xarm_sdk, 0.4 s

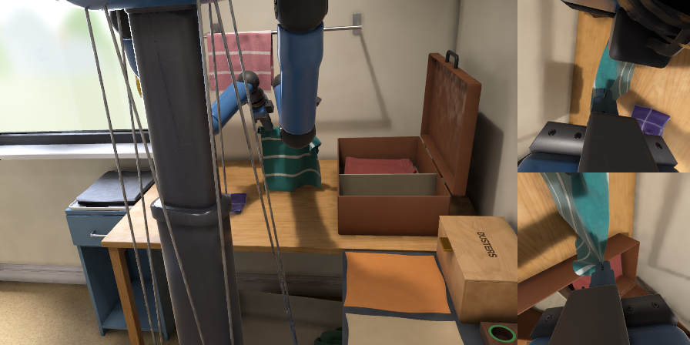R 624 -54 1025, 52 -15 -84, 85 19 49, 2. L 595 79 1036, 51 -8 -85, -85 -18 -49, 3. Base. Camera -895 -507 1516, 85 37 -38, 37 -93 -8
right.set_servo_cartesian([624.1, -53.6, 1025.3, 149.5, 13.1, 94.7])
right.set_gripper_position(20)
left.set_servo_cartesian([595.1, 79.3, 1035.6, -150.0, -9.3, -83.4])
left.set_gripper_position(30)
base.move(0.0, 0.0, 0.0)

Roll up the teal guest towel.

right.set_servo_cartesian([627.5, -52.8, 1016.2, 148.8, 12.8, 94.6])
right.set_gripper_position(47)
left.set_servo_cartesian([598.7, 80.5, 1025.6, -149.6, -9.5, -83.5])
left.set_gripper_position(48)
base.move(0.0, -0.1, 0.0)
